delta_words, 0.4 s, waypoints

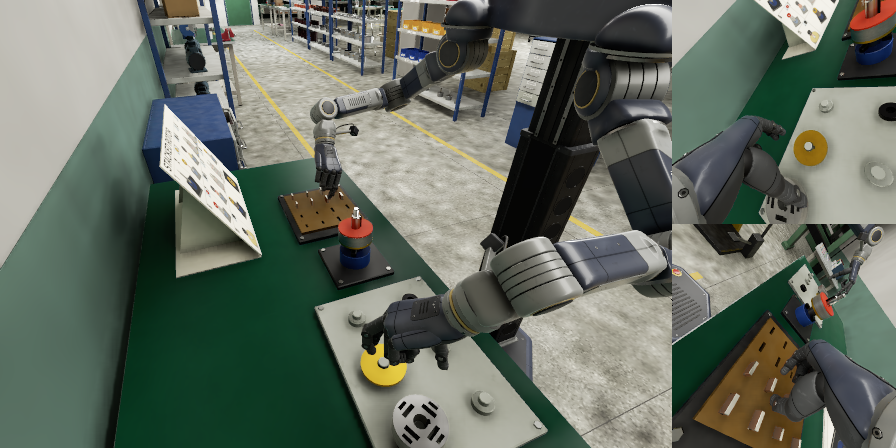R -33 520 914, -23 97 -9, 36 0 -93, 20, tips 15 22 124, 15 71 126, 6 44 74, -10 40 66, -21 39 60. L 105 464 317, 0 100 1, 95 0 -31, 92, tips 15 7 125, 23 -100 126, 6 -100 126, -10 -40 66, -22 -39 59. Base. Camera 564, -1 58 82, 100 1 0

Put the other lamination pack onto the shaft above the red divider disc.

R right 0 close 1t500500500i500500500m500500501r500500500l501500500 L right 13 down 31 near 69 tipnear 1 cw 6t500500500i500500500m500500500l500500500 B500500500
